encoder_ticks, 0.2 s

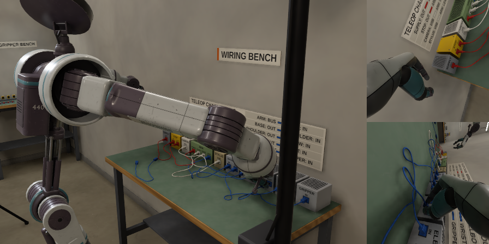R joints 82 62 -107 85 -11 17 25, 747 -372 53, 72 0 -69, 1 100 2, 2, tips 22 43 153, 24 75 155, 9 56 78. L joints 83 71 -85 84 80 -37 -26, 757 581 203, 21 32 -92, -83 56 0, 14, tips 21 -34 153, 23 -83 155, 9 -54 93. Torso joints 558. Base. Camera -370 -1276 739, 58 77 -27, 80 -60 -2
2979,2752,829,3011,1918,2240,2336,2,22,43,153,24,75,155,9,56,78,2994,2857,1082,3000,2957,1624,1756,14,21,-34,153,23,-83,155,9,-54,93,558,0,0,2048

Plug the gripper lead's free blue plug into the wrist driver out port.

2980,2746,829,3002,1918,2243,2338,0,23,50,151,25,69,154,9,55,79,2994,2857,1082,3000,2957,1624,1756,14,21,-34,153,23,-83,155,9,-54,93,558,0,0,2048
